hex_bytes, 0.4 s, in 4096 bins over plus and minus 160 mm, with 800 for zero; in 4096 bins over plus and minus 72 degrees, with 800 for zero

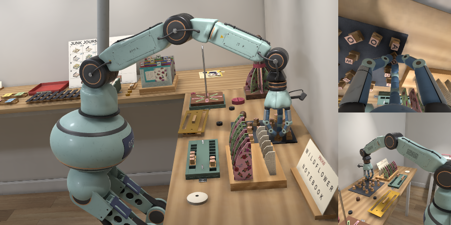R 316 565 1371, -3 100 -6, -37 -7 -92, 11, tips 0 -14 148, 11 6 147, -12 8 148. Base. Camera 604, -4 31 95, 99 11 0

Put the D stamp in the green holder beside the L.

7FE80977D800800800FFF800800800800800800800800800800800800
